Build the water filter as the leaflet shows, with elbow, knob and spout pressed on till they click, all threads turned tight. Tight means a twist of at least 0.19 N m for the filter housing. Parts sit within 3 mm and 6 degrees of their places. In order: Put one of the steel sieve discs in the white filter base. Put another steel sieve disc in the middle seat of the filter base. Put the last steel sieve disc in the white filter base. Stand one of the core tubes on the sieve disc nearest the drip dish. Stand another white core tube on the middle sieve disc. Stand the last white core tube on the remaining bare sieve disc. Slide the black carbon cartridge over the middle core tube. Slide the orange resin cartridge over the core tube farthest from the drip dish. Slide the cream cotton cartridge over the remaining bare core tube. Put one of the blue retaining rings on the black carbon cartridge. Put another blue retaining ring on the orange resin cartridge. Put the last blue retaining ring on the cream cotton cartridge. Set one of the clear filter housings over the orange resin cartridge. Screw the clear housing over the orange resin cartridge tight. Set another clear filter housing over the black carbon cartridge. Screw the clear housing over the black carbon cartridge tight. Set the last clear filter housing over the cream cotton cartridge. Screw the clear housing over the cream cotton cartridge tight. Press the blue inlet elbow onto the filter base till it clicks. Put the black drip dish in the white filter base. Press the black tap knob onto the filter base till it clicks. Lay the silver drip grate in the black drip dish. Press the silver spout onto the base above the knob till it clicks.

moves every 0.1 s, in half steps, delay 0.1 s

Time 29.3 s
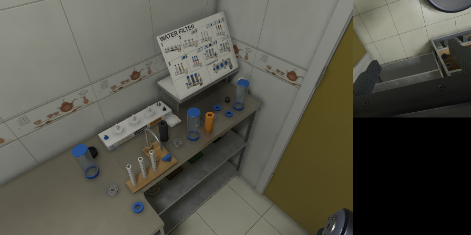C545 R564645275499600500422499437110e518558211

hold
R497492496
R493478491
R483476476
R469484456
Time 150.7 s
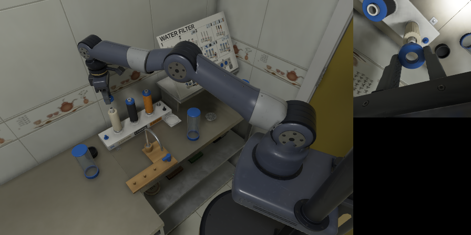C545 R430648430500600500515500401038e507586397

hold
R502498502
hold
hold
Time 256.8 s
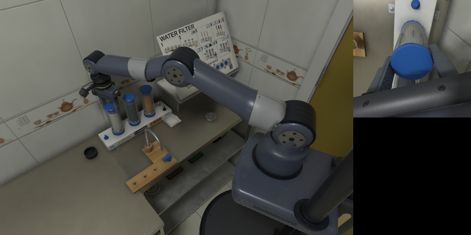C545 R430662431501600500415501552057e506590397

R502498498500536502500
R502498498502536502500
R502498498502538502500
R500498498502538502500
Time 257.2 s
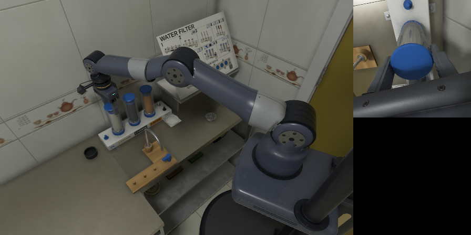C545 R430662431501600500430501571057e506590397

R500498498502538502500
R500498498502538502500
R500498498502538502500
R500498498502536502500
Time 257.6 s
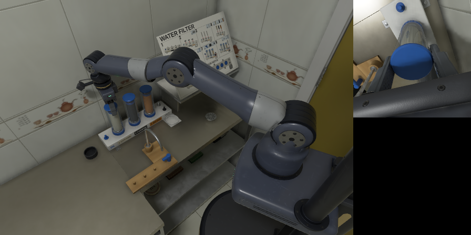C545 R430662431501600499457501590057e506590397

R500498498502528502500
R500498498502518502500
R500498498502514502500
R502498500500500500500
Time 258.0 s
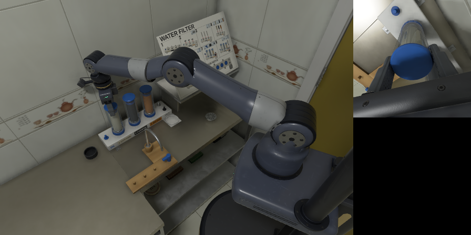C545 R430662431501600499473501596057e506590397

hold
hold
hold
hold
R502498498500496500510
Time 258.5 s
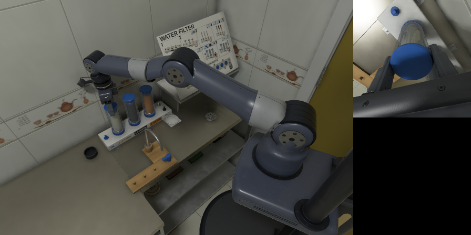C545 R430662431501600499473501596057e506591397

hold
hold
hold
hold
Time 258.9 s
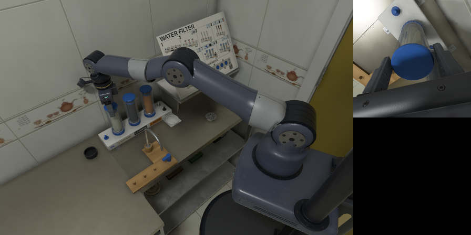C545 R430662430501600499472501596067e506591397

R502484500
R502464500
R504456500500498502500
R506460501500494502500
R512468499500482504500
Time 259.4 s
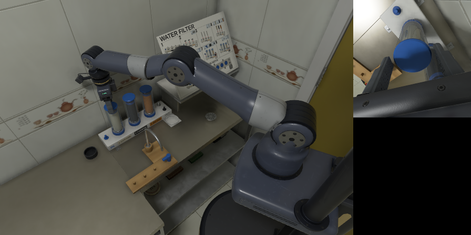C545 R430656430501600499471501596067e506588397

R519474494497472506500
R528480489497466506500
R530486486497464506500
R530488484495464507500
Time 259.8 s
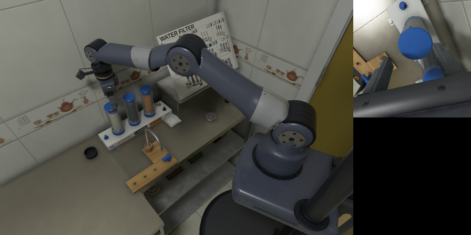C545 R434651429497600497451501587067e512575396

R530490486495464507500
R532490484495464505500
R532492482495464505500
R530492482493464505500
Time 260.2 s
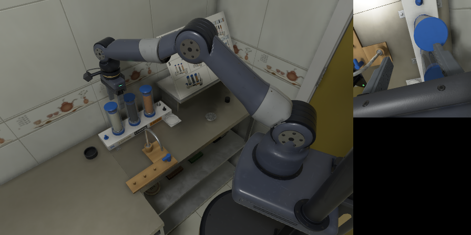C545 R440649426494600493431501573067e517568395

R530492484494464503500
R532494482494464503500
R532494482494464503500
R533494480494464503500
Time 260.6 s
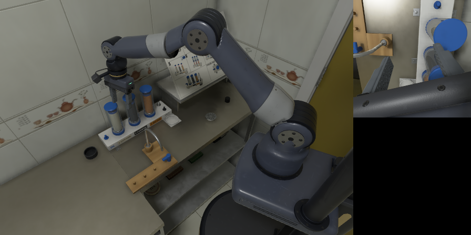C545 R447648421493599486412501548067e523561394

R533496480494464503497
R533496480492464503497
R532496482492464501500
R532496482492464501500
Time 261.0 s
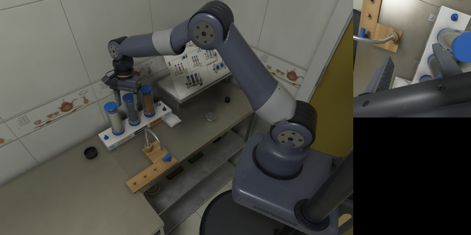C545 R454647417496598478402500522064e526557393

R533496480492464501500
R535496480492464499500
R535496478492464499500
R533496480492464499500
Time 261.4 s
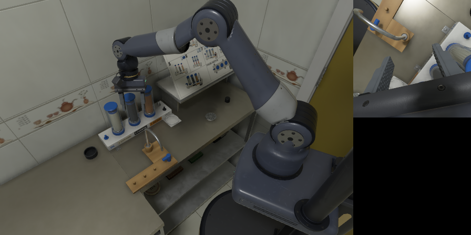C545 R461647412502596472400500494064e527555393

R533498480492464499500
R535498480492464497500
R535498480492464497500
R535498480492464497500
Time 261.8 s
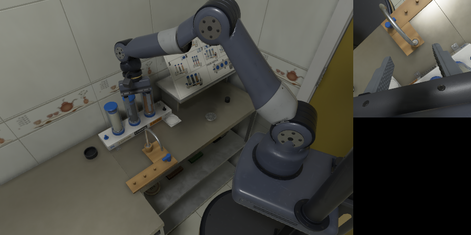C545 R467646408511594468406500467064e528554392

R535498480494464497500
R535498480495464495500
R535498480493466495500
R533498480493464495500
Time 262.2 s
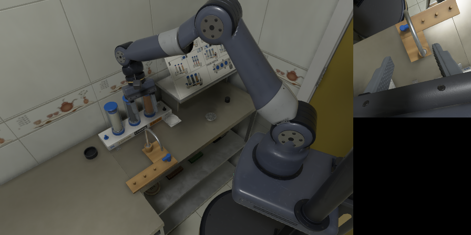C545 R475646403523592468418500443064e529553390

R535498480495464495500
R534500482495464493500
R532498482495464493500
R532500482495464493500
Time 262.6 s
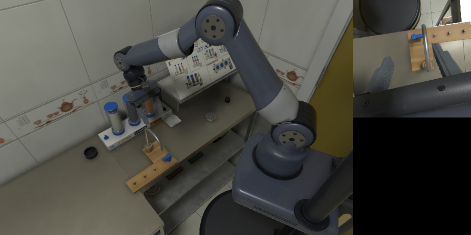C545 R481646400533590471434500425064e528552387

R532500482497464494500
R532500482497464494500
R532498482497464492500
R532500482497464492500
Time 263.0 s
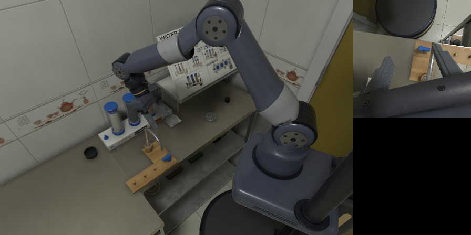C545 R488646395546587480461500408064e528550382

R530500482497464494500
R530502482499464492500
R528502481499464492500
R528502483499464492500
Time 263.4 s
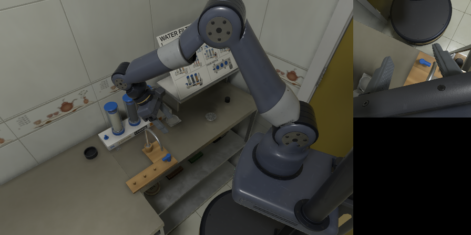C545 R495647391555583493487500401064e529549377

R528502483501464492500
R526502481501464492500
R526504481501464492500
R525506481501464492500
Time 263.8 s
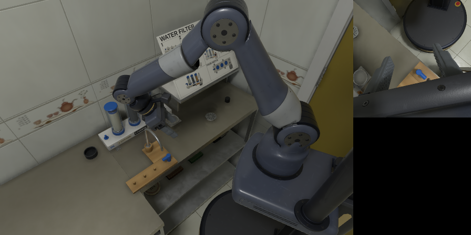C545 R500648388559580507512500401064e529548372

R523506481501464492500
R523508481503464492500
R521510480503464494500
R516512482503464494500
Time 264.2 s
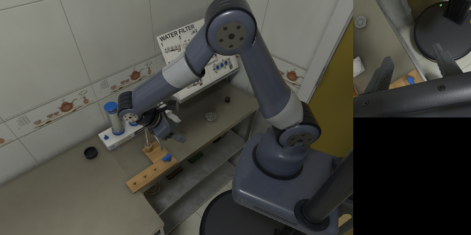C545 R505650383559576527542499409064e530546364

R514514482503464492500
R510518483505464493500
R506522485505464495500
R502524486505464495500
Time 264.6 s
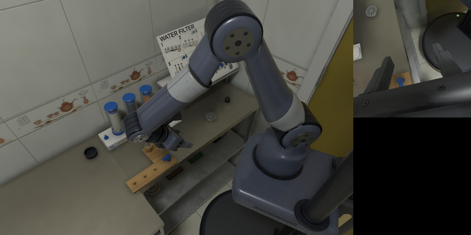C545 R507653379553572545565499424064e530547357

R497526490505466495500
R497520494504476497500
R500508498502490500500
hold
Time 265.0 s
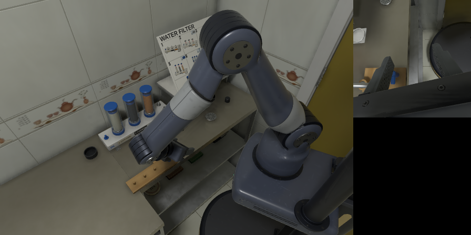C545 R506658376545568558580499439064e528549352

R502498502
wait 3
R502500502
hold
hold
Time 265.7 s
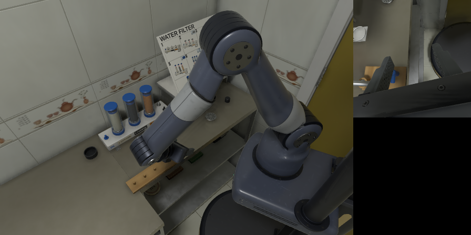C545 R506658377544569557580499440064e528549352

R496512502502486498500
R490524501506470499500
R488530501506464499500
R488530503506464497500
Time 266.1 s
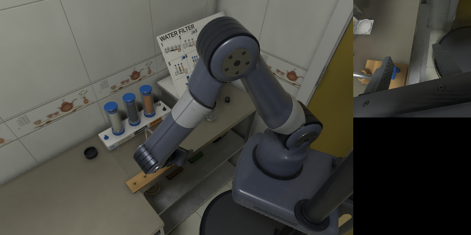C545 R504663377534566567589500455064e526552348

R487530505508464497500
R485530504508464499500
R487530505506464499500
R487530505506464499500
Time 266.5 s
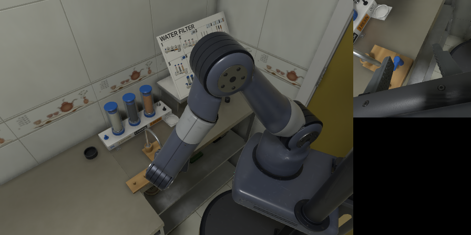C545 R501669377518562577597500477064e523555343

R487530506508464499500
R487532506508464499500
R487530506506464501500
R487530506506464503500
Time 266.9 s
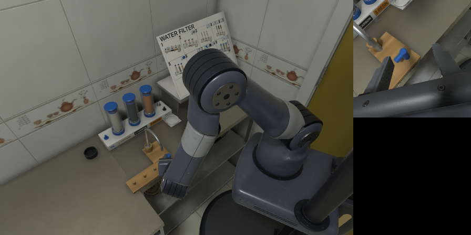C545 R498676379497557582600499504064e520560338

R489532507508464503500
R489532507508464501500
R489530507508464501500
R491528507508464503500
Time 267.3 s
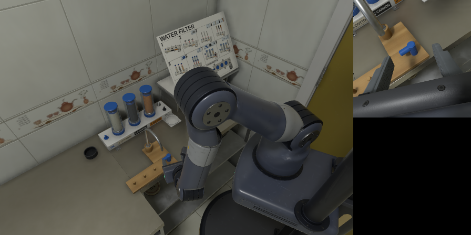C545 R495683380473552581595499532064e515567334

R491530507505464505500
R491530505505466505500
R496524503506470503500
R495520505504476502500
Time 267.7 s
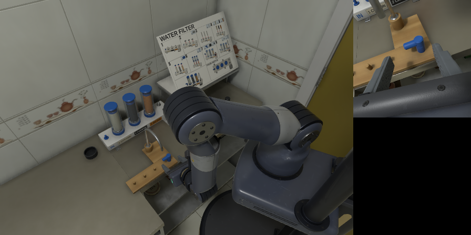C545 R492690381449547573582499557064e508580333

R496514516502486502500
R497510526
R497508524
R498504516
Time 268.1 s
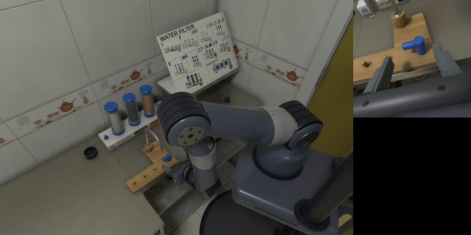C545 R491693385445546570578499562064e504585338

hold
hold
R502500502
hold
hold
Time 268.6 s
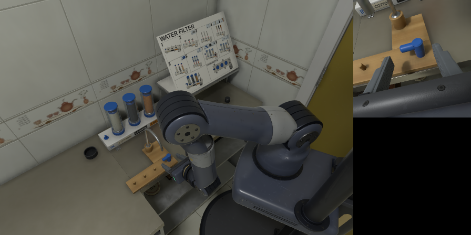C545 R491693386445546570578499562064e504585339

hold
R495502511500498500500
R487506521500496502500
R480512528
R478514530500498500500
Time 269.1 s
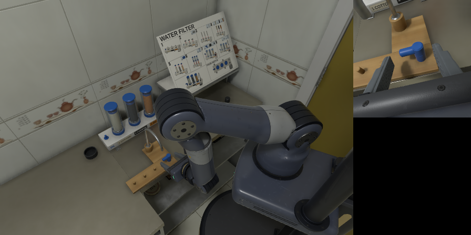C545 R488695390443545569577500564064e502587345

R483512524
R490508515
R495504507
R500500504
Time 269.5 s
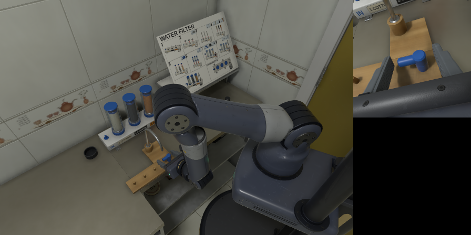C545 R485697393443545569577500564064e500588350

hold
R502498500500500500462
hold
hold
hold
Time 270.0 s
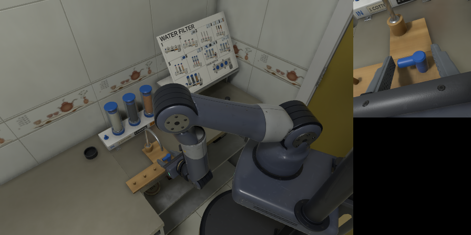C545 R485697393443545569577499564055e500588350

hold
hold
R502496500
R502482500
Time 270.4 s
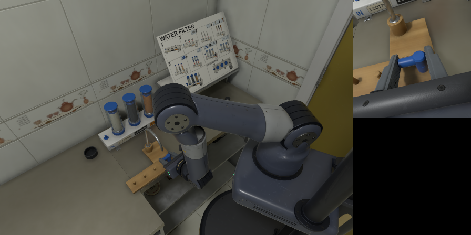C545 R485697393443545569577500564040e500588350

R500466498
R492458487
R478458469
R460462445
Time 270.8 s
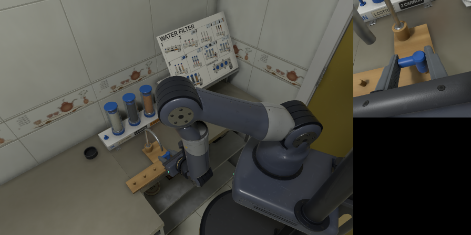C545 R484690391443545569577500564040e505579347

R448466429
R444470433
R440472448
R427474487
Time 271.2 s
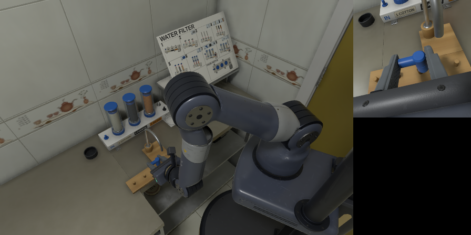C545 R472683377443545569577499564040e511572338

R414478526
R411482552498500502500
R416484562
R417486568
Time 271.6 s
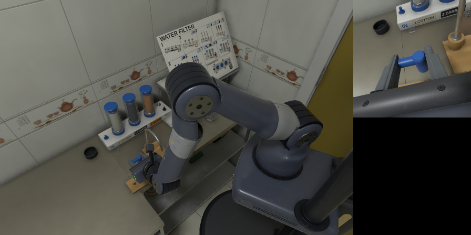C545 R453678383444546569577500563040e509571349

R421488571
R423490571
R423492573
R424496575
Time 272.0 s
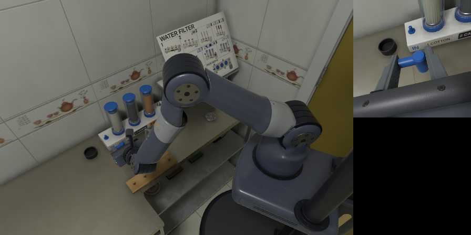C545 R438676396444546569577500563040e506573358

R427500574
R429506574
R437514567
R460522549502500502500
